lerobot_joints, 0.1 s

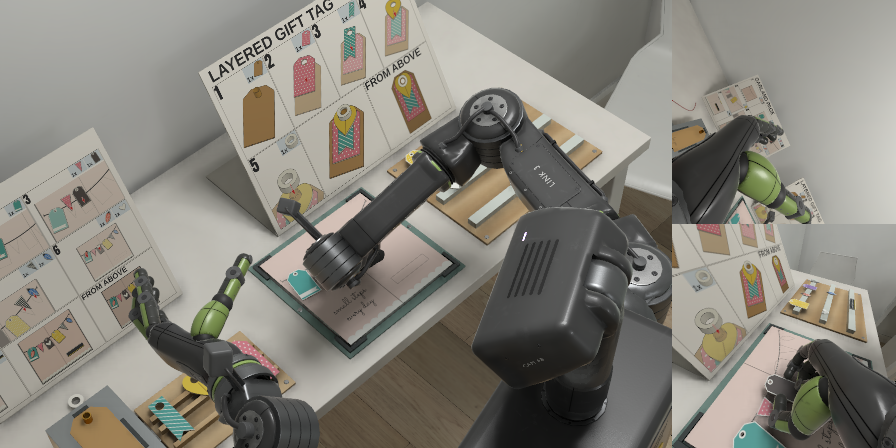R joints 92 35 -111 104 -123 104 0, 513 -254 18, 46 -7 -89, -17 -99 0, 12, tips 17 27 107, 18 63 107, 6 43 68, -10 41 60, -22 40 55. L joints 75 43 -19 138 56 -92 149, 417 130 456, 52 -86 5, -83 -48 27, 96, tips 15 12 123, 21 -106 124, 4 -106 125, -13 -107 122, -28 -104 102. Torso joints 331. Base. Camera -157 639 1389, 39 -52 -76, -84 -55 -5
{"right_j1.pos": 92.3, "right_j2.pos": 34.8, "right_j3.pos": -111.4, "right_j4.pos": 104.0, "right_j5.pos": -122.7, "right_j6.pos": 104.1, "right_j7.pos": 0.3, "right_grip.pos": 12, "right_thumb_x.pos": 17.5, "right_thumb_y.pos": 26.9, "right_thumb_z.pos": 106.7, "right_index_x.pos": 17.8, "right_index_y.pos": 63.4, "right_index_z.pos": 107.3, "right_middle_x.pos": 6.3, "right_middle_y.pos": 43.4, "right_middle_z.pos": 67.9, "right_ring_x.pos": -10.3, "right_ring_y.pos": 41.2, "right_ring_z.pos": 60.4, "right_little_x.pos": -21.6, "right_little_y.pos": 40.2, "right_little_z.pos": 54.6, "left_j1.pos": 75.2, "left_j2.pos": 43.2, "left_j3.pos": -18.5, "left_j4.pos": 138.0, "left_j5.pos": 55.6, "left_j6.pos": -91.6, "left_j7.pos": 148.7, "left_grip.pos": 100, "left_thumb_x.pos": 15.1, "left_thumb_y.pos": 12.0, "left_thumb_z.pos": 123.1, "left_index_x.pos": 21.1, "left_index_y.pos": -105.6, "left_index_z.pos": 124.2, "left_middle_x.pos": 3.9, "left_middle_y.pos": -106.2, "left_middle_z.pos": 125.3, "left_ring_x.pos": -12.6, "left_ring_y.pos": -106.9, "left_ring_z.pos": 121.5, "left_little_x.pos": -28.1, "left_little_y.pos": -104.4, "left_little_z.pos": 102.2, "t1.pos": 330.8, "forward.pos": 0.0, "left.pos": 0.0, "turn_left.pos": 0.0}

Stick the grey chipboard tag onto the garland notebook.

{"right_j1.pos": 92.4, "right_j2.pos": 35.0, "right_j3.pos": -111.5, "right_j4.pos": 104.2, "right_j5.pos": -122.8, "right_j6.pos": 104.0, "right_j7.pos": 0.2, "right_grip.pos": 9, "right_thumb_x.pos": 17.0, "right_thumb_y.pos": 28.1, "right_thumb_z.pos": 105.7, "right_index_x.pos": 18.5, "right_index_y.pos": 60.1, "right_index_z.pos": 106.5, "right_middle_x.pos": 6.3, "right_middle_y.pos": 43.4, "right_middle_z.pos": 68.0, "right_ring_x.pos": -10.4, "right_ring_y.pos": 41.3, "right_ring_z.pos": 60.6, "right_little_x.pos": -21.2, "right_little_y.pos": 40.1, "right_little_z.pos": 54.1, "left_j1.pos": 75.2, "left_j2.pos": 43.1, "left_j3.pos": -18.5, "left_j4.pos": 138.0, "left_j5.pos": 55.6, "left_j6.pos": -91.6, "left_j7.pos": 148.7, "left_grip.pos": 100, "left_thumb_x.pos": 15.0, "left_thumb_y.pos": 12.0, "left_thumb_z.pos": 123.1, "left_index_x.pos": 21.1, "left_index_y.pos": -105.6, "left_index_z.pos": 124.2, "left_middle_x.pos": 3.9, "left_middle_y.pos": -106.2, "left_middle_z.pos": 125.3, "left_ring_x.pos": -12.6, "left_ring_y.pos": -106.9, "left_ring_z.pos": 121.5, "left_little_x.pos": -28.1, "left_little_y.pos": -104.4, "left_little_z.pos": 102.2, "t1.pos": 330.8, "forward.pos": 0.0, "left.pos": 0.0, "turn_left.pos": 0.0}
